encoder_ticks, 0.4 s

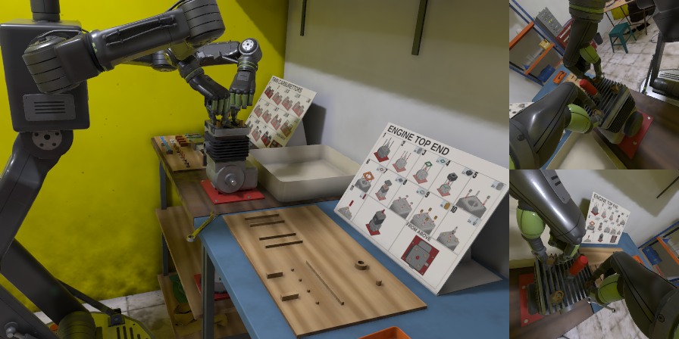R joints 110 9 -109 108 75 -99 141, 453 -32 241, 9 0 -100, 72 -69 7, 1, tips 15 36 124, 16 58 126, 7 45 63, -10 43 56, -22 42 51. L joints 82 14 -71 52 114 -94 -78, 525 39 237, -8 -4 -100, 47 88 -8, 1, tips 17 -37 124, 16 -60 126, 6 -45 64, -10 -42 56, -22 -42 51. Torso joints 467. Base. Camera 103 -1226 559, 34 87 -35, 94 -35 4
3295,2148,809,3274,2901,922,3649,1,15,36,124,16,58,126,7,45,63,-10,43,56,-22,42,51,2980,2213,1244,2637,3350,975,1162,1,17,-37,124,16,-60,126,6,-45,64,-10,-42,56,-22,-42,51,467,0,0,2048

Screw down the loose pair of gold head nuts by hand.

3290,2118,810,3228,2951,885,3701,0,16,48,120,18,44,121,6,45,63,-10,43,56,-22,42,51,2992,2165,1240,2558,3347,906,1070,0,15,-48,120,18,-46,122,6,-45,63,-10,-41,57,-21,-41,52,467,0,0,2048
